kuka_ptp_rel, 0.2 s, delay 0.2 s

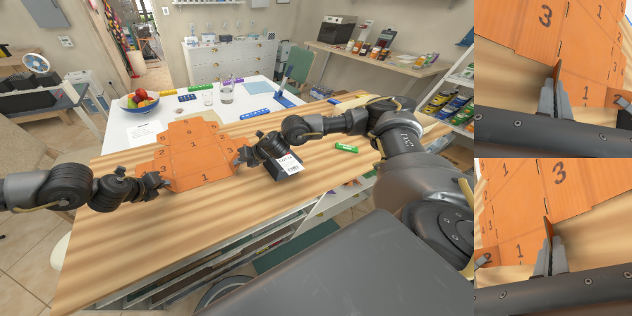R joints 86 56 -104 121 -32 -23 -29, 544 -220 42, 51 45 -73, -3 -84 -54, 2. L joints 95 31 -117 117 -27 -30 -12, 553 73 43, 49 -49 -73, -3 -84 55, 2. Torso joints 689. Base. Head -24 46. Camera 124 -33 546, 63 -28 -72, -41 -91 0

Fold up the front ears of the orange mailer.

R: PTP_REL {A1 3.99, A2 -4.24, A3 1.06, A4 -6.94, A5 -9.07, A6 14.69, A7 9.25}
R: GRIP(0.0)
L: PTP_REL {A1 2.46, A2 0.06, A3 1.74, A4 -5.99, A5 -5.69, A6 17.19, A7 6.94}
L: GRIP(0.2)
